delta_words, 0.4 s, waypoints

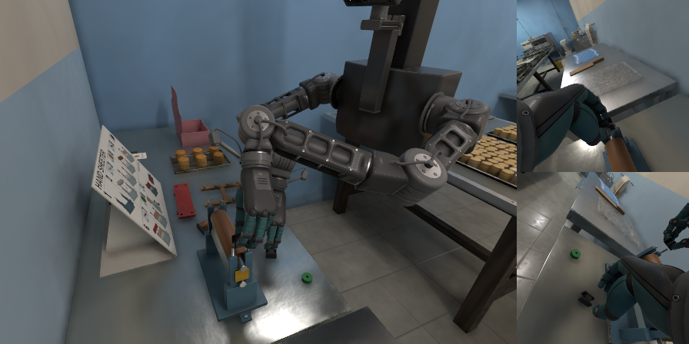R 46 526 591, -18 98 0, -1 0 -100, 34, tips 15 22 124, 23 71 125, 6 71 125, -10 40 66. L -23 378 428, -25 96 -10, -38 0 93, 14, tips 15 -32 123, 24 -61 125, 6 -61 125, -10 -43 55. Base. Camera 588, 1 48 88, 100 -3 0

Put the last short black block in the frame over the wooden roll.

R right 6 down 36 near 4 tipaway 0 close 7t500507500i500495500m500495500r500500500 L right 1 down 29 near 1 tipaway 0 close 14t502478491i498510496m500511495r500500500 B499500500
